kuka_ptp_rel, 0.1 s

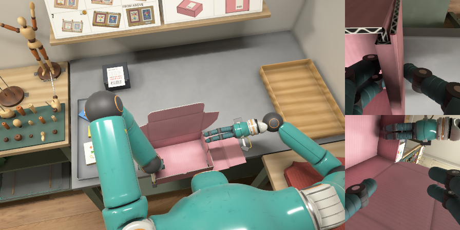R joints 22 50 -21 118 107 -54 -74, 364 -75 954, 7 94 -33, -29 33 90, 59, tips 0 -39 145, 12 38 146, -12 37 146. L joints 121 32 -147 132 30 -39 59, 352 161 818, 32 -1 -95, 5 100 0, 3, tips 0 7 142, 12 -14 146, -12 -12 147. Torso joints 482. Base. Camera -94 170 1944, 51 -11 -85, -20 -98 1

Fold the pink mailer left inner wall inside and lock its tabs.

R: PTP_REL {A1 -2.04, A2 -0.41, A3 0.32, A4 0.07, A5 0.66, A6 1.53, A7 1.77}
R: GRIP(59.8)
L: PTP_REL {A1 -1.16, A2 3.49, A3 -0.03, A4 0.29, A5 -0.68, A6 -0.23, A7 -3.74}
L: GRIP(0.0)
